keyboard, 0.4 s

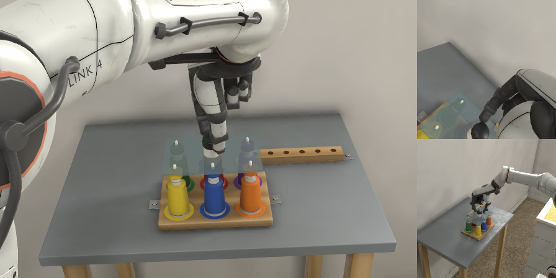R -17 473 726, -1 100 0, -21 0 98, 18, tips 16 40 177, 27 94 179, 10 63 99, -14 59 88, -31 58 79. Camera 627, -3 55 83, 100 5 0

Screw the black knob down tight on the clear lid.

> x18 thumb -4 13 -1 index 6 -12 -2
